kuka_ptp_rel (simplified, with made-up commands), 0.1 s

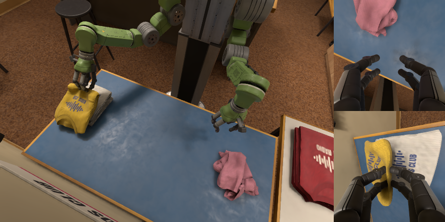R joints 32 -27 77 65 163 106 -62, 526 -390 957, 52 0 -85, -85 0 -52, 2, tips 19 -11 145, 18 7 143, -18 8 144, -18 -8 144. L joints 13 -30 96 52 108 162 -146, 443 282 986, 1 0 -100, 49 -87 0, 44, tips 18 30 147, 18 -30 147, -18 -30 147, -18 30 147. Torso joints 721. Base. Camera 858 158 1615, -50 -17 -85, -41 91 6

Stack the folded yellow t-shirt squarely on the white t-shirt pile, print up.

R: PTP_REL {A1 0.40, A2 -0.93, A3 -0.50, A4 1.07, A5 0.97, A6 -1.16, A7 0.10}
R: GRIP(0.0)
L: GRIP(43.5)
